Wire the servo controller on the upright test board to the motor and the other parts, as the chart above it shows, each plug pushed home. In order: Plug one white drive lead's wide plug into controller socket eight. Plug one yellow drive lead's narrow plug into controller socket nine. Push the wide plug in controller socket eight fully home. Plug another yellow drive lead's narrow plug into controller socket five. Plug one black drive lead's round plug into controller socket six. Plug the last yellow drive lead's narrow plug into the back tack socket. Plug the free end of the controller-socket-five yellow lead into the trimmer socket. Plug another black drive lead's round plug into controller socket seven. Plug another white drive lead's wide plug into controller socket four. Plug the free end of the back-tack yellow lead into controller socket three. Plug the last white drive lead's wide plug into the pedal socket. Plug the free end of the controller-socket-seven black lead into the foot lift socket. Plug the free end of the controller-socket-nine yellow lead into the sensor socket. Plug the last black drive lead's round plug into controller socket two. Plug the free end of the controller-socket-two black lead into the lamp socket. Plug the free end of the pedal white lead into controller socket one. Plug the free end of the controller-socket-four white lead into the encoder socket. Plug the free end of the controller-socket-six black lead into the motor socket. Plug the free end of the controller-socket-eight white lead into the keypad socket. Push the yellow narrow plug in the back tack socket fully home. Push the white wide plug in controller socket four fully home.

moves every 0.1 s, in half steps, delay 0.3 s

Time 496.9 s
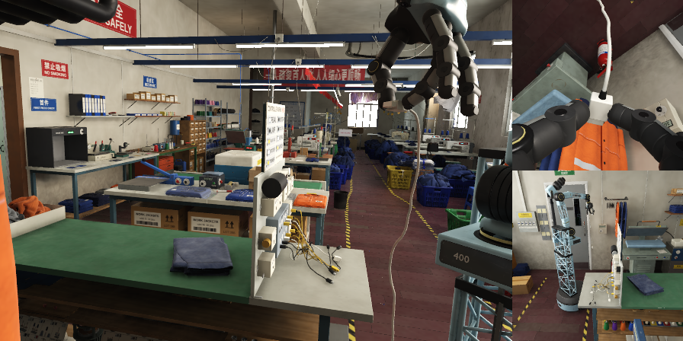C508 R565492391472594480559500419017t500480675i530594677m500520677r470594677e680420470

Rt500509497i500500499m500487496 B445496578
Rt500511495m500484494 B447496578
R498500501 B448496576
Rt500510496m500486495r500499500 B449496573
B451496571
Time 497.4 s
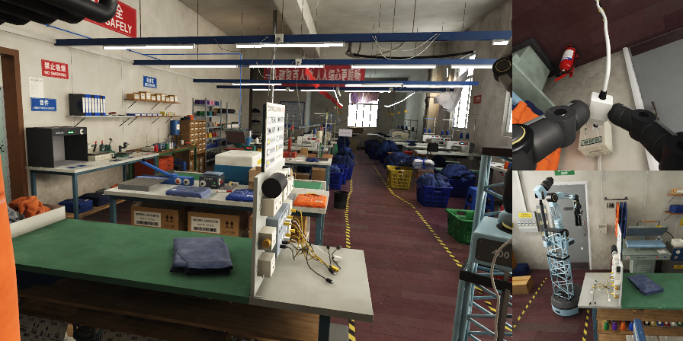C508 R613492384479594472580500440017t500480675i530594676m500520677r470594676e700420494

Rr500500501 B454496567
Rr500501500 B456496563
Rt500512495i500501500m500482493 B458497559
Rt500510497i500500501m500485495r500499500 B461497555
Rt500512495m500482493 B464497552
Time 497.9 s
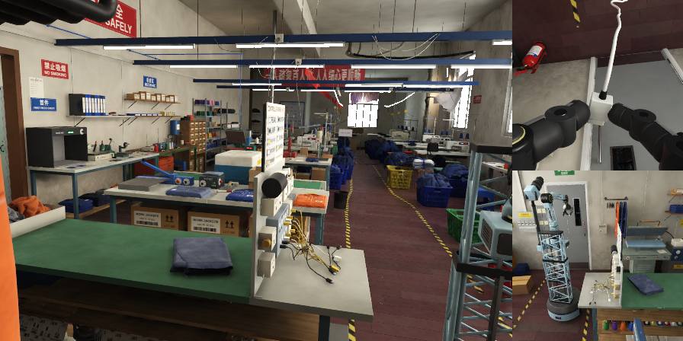C508 R652492389486594468592500461017t500480675i530594676m500520677r470595676e709420514

R497500499t500509497m500487496 B466498547
Ri500499500 B470498541
Rt500511496m500484494r500501500 B473498537
B477498532
Rt500509497m500487495 B480499525
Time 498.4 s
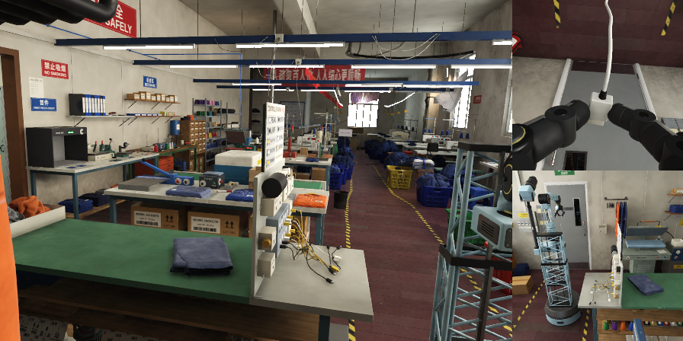C508 R685492402493594466598500482017t500480675i530594677m500520677r470594677e714420538

R497500499 B484499521
Ri500501500 B488499517
R497500499 B492499512
B496499507
B496499504
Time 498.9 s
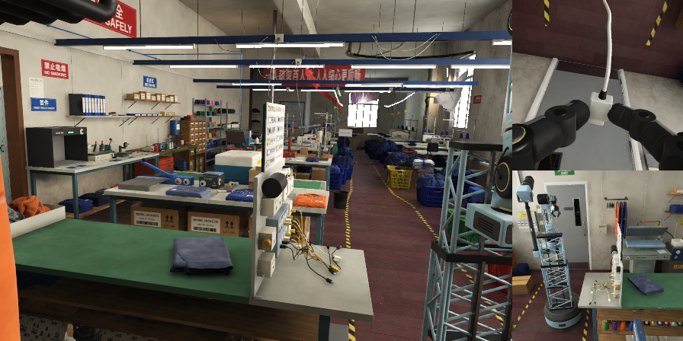C508 R699492410497594465600500492017t500480675i530594677m500520677r470595676e714420549

B488499503
B474499501
B460499495
Rt500512496m500484494 B450500492
Rt500509496m500487495 B443500491
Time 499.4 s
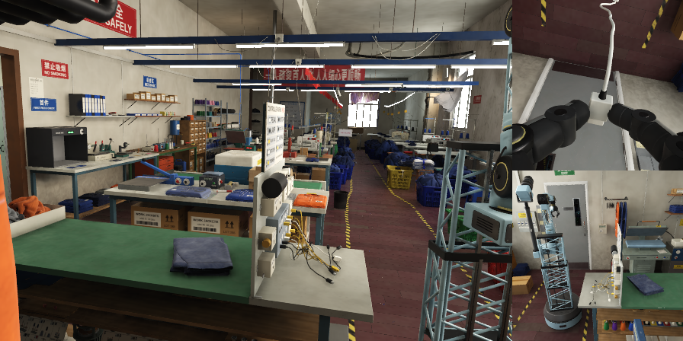C508 R702492415498594466600500494017t500480675i530595677m500520677r470595676e714420555

B440501492
B441501493
B446501494
B454501495
R500502496 B466501496
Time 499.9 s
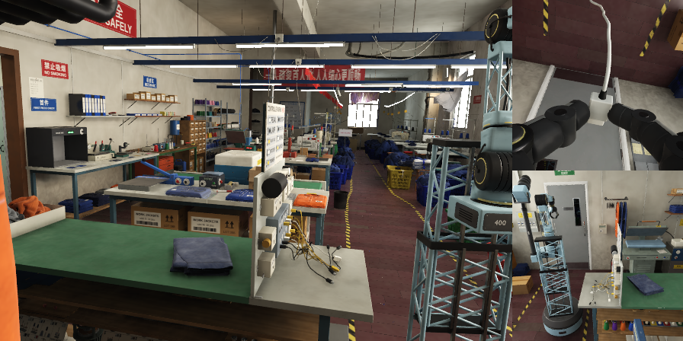C508 R702492443498594465600500494017t500480675i530595677m500520677r470595676e715420579

B480501497
B493501496
B499501495
B501501492
B501501485
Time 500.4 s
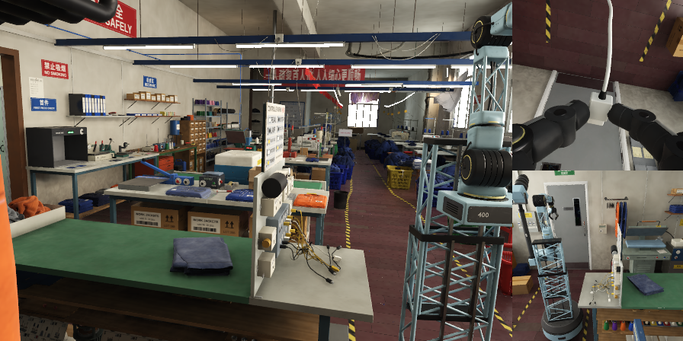C508 R701492462497594465600500493017t500480675i530595677m500520677r470595676e716420601

B500501478
B500501471
R498500501 B500501465
B500501460
R498500501 B500501454
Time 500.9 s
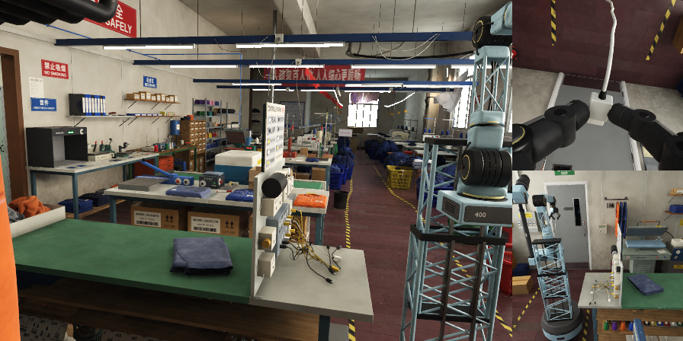C508 R694492462495594466599500487017t500480675i530595677m500520677r470595676e716420600

B500501448
B500501444
B500501440
B500501435
R498500501 B500501431
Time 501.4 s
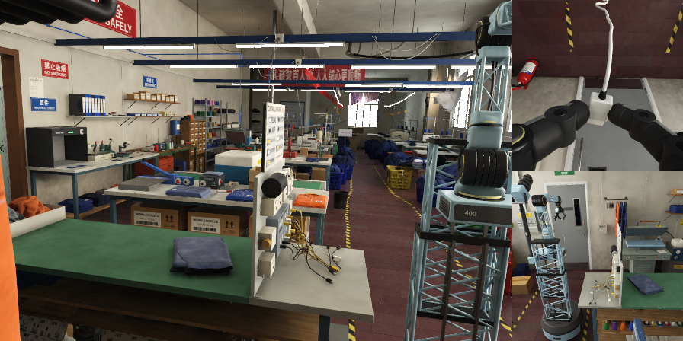C508 R672492467490594467596500471017t500480675i530595677m500520677r470595676e717420599

B500501428
B500501425
B500501423
B500501421
B500501420
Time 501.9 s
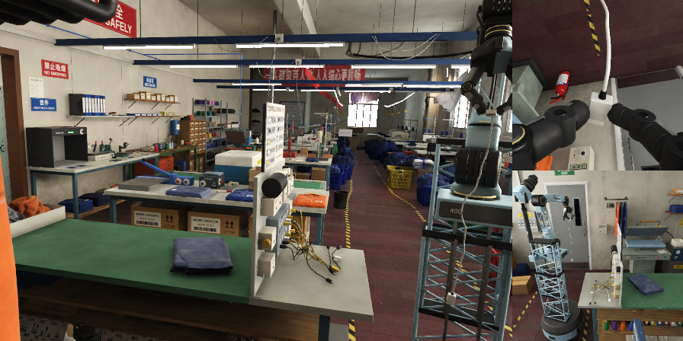C508 R638492483481594471584500445017t500480675i530595677m500520677r470595676e719420597

B501501419
B501501418
B500501418
R498498501500502500500 B500501419
R501498502 B500501420
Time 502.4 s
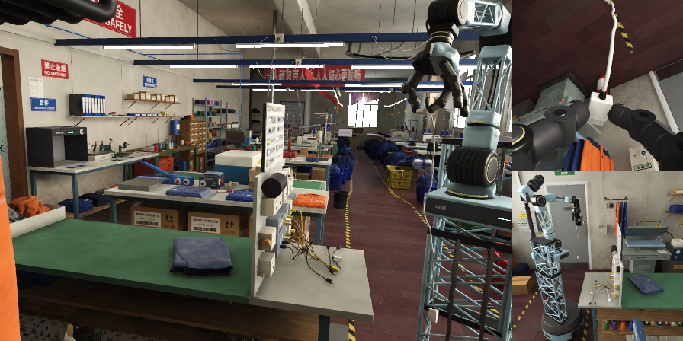C508 R612492506474594477566500425017t500480675i530595677m500520677r470595676e720420596

B501501421
B501501423
B501502425
B500502428
B500502432
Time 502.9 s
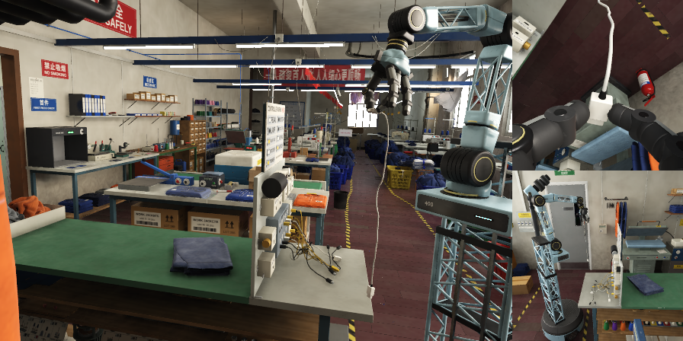C508 R591492540468594486540500408017t500480675i530595677m500520677r470595676e720420593

B501502436
B501502440
R499500498 B501502444
B501502449
Rt500509497 B501502454
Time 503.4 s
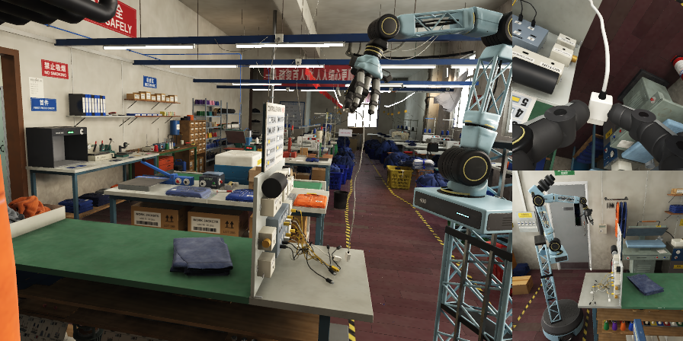C508 R581492572466594495516500401017t500480675i530595677m500520677r470595676e720420591

B501502459
B501502465
B501502471
B501502477
R499500498 B501502483
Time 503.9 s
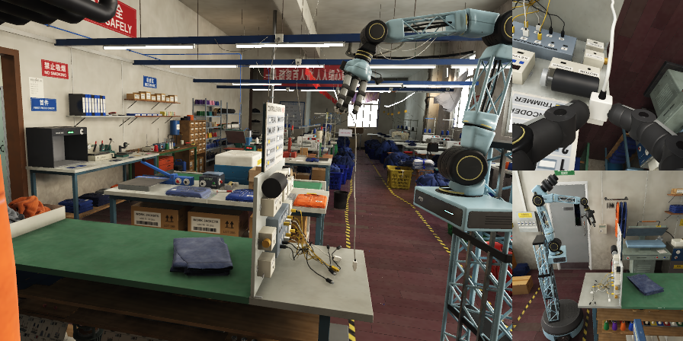C508 R580492596465594501498500400017t500480675i530595677m500520677r470595676e719420589

R499500498502498499500 B501502489
B501502495
R502500499500500500500
hold
R500500500
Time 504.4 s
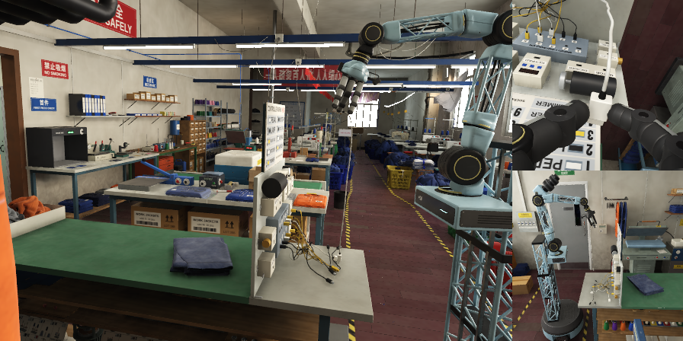C508 R580492604466594503492501400017t500480675i530595677m500520677r470595676e719420589

hold
hold
hold
B500500500
hold
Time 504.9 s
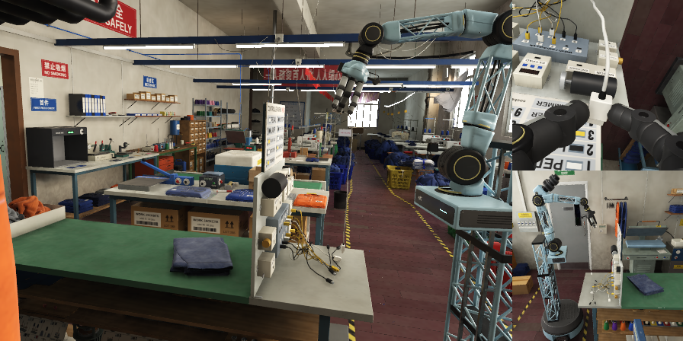C508 R580492604466594503492500400017t500480675i530595677m500520677r470595676e719420589

hold
hold
hold
hold
hold
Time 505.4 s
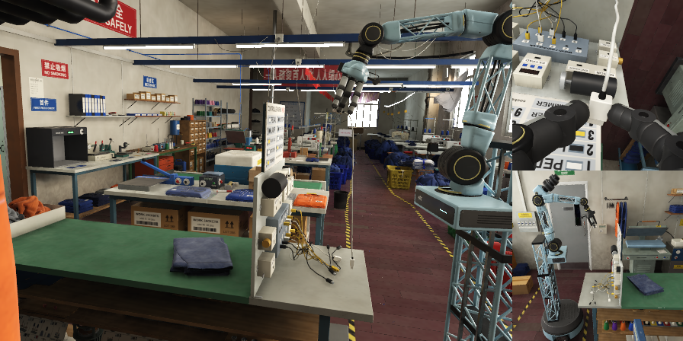C508 R580492604466594503492500400017t500480675i530595677m500520677r470595676e719420589

hold
hold
hold
hold
hold
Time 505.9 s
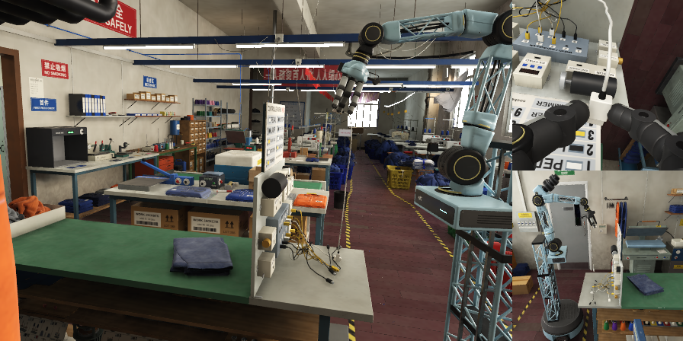C508 R580492604466594503492500400017t500480675i530595677m500520677r470595676e719420589

hold
hold
hold
hold
hold
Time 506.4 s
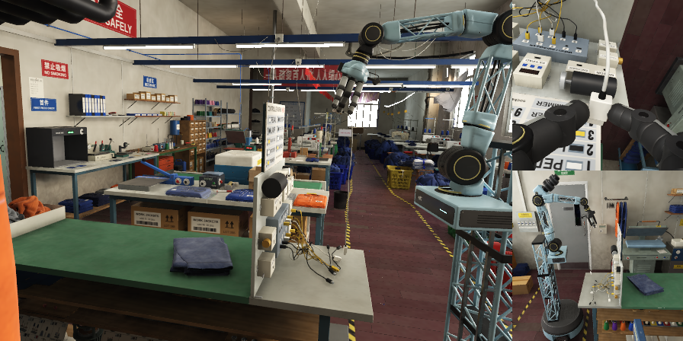C508 R580492604466594503492500400017t500480675i530595677m500520677r470595676e719420589

hold
hold
hold
hold
hold
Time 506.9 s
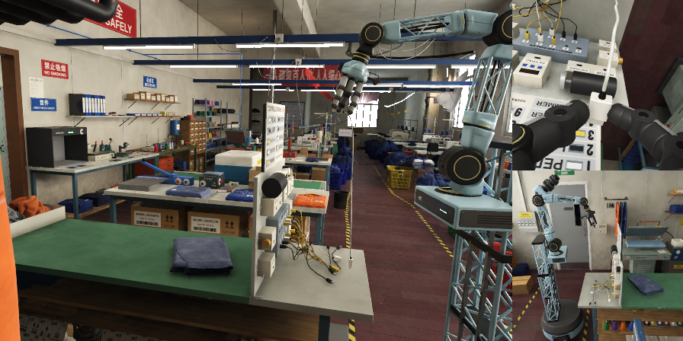C508 R580492604466594503492500400017t500480675i530595677m500520677r470595676e719420589

hold
hold
hold
hold
hold
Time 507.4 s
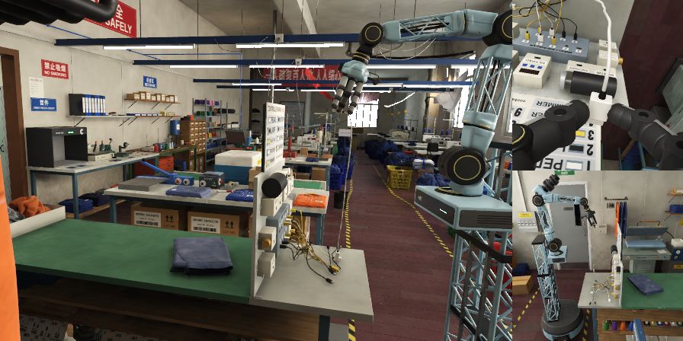C508 R580492604466594503492500400017t500480675i530595677m500520677r470595676e719420589

hold
hold
hold
hold
hold
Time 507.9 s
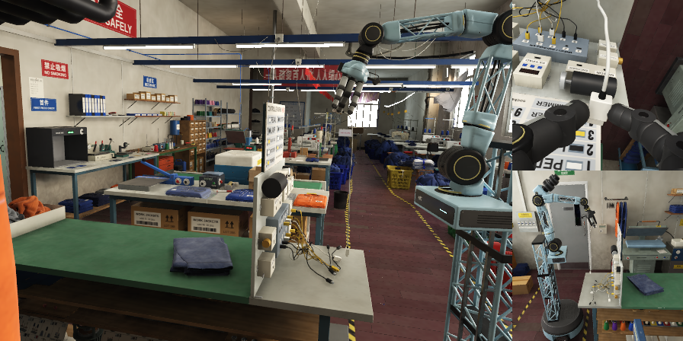C508 R580492604466594503492500400017t500480675i530595677m500520677r470595676e719420589

hold
hold
hold
hold
hold
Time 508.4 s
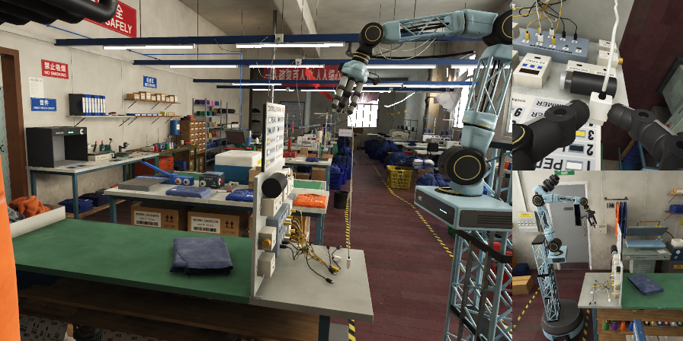C508 R580492604466594503492500400017t500480675i530595677m500520677r470595676e719420589

hold
hold
hold
hold
hold
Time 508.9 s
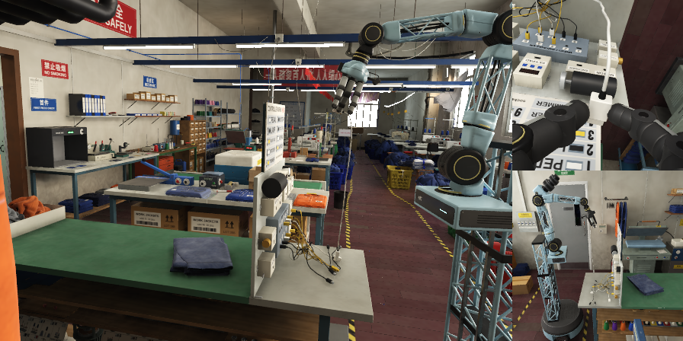C508 R580492604466594503492500400017t500480675i530595677m500520677r470595676e719420589

hold
hold
hold
hold
hold
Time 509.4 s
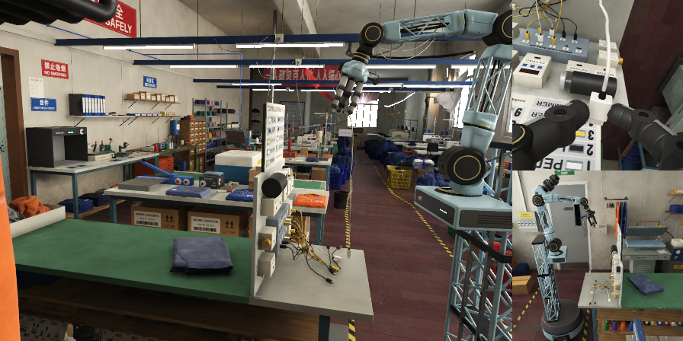C508 R580492604466594503492500400017t500480675i530595677m500520677r470595676e719420589

hold
hold
hold
hold
hold
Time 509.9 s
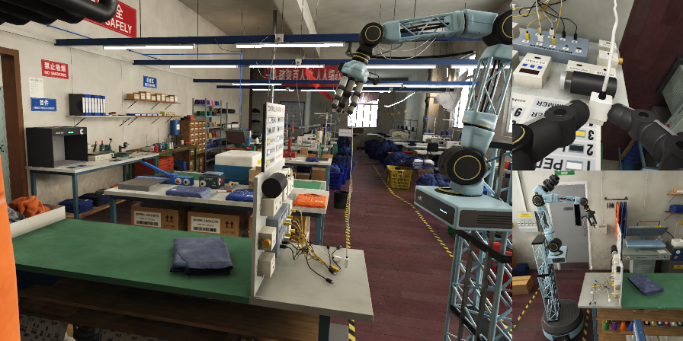C508 R580492604466594503492500400017t500480675i530595677m500520677r470595676e719420589

hold
hold
hold
hold
hold
